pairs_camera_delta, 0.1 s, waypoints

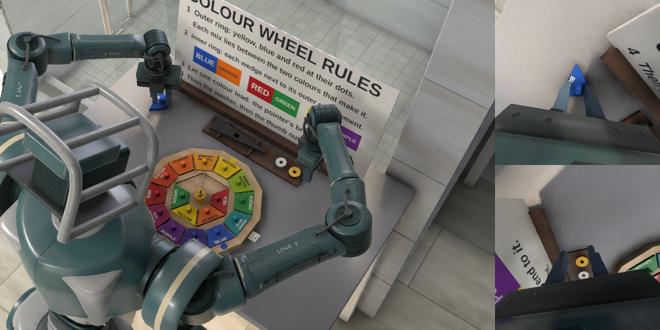R 160 14 1600, -4 55 83, -57 67 -47, 38. L -232 -177 1763, -4 55 83, 100 9 -1, 26. Base. Camera 1401, 4 -55 -83

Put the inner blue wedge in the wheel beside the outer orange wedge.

R: position x=+1 y=-1 z=+1 rotation rx=-0.1 ry=+0.0 rz=+0.0 | L: position x=-1 y=+3 z=+4 rotation rx=-0.2 ry=-0.1 rz=+0.1 grip=+1 | base forward=+0 left=+0 turn_left=+0.0
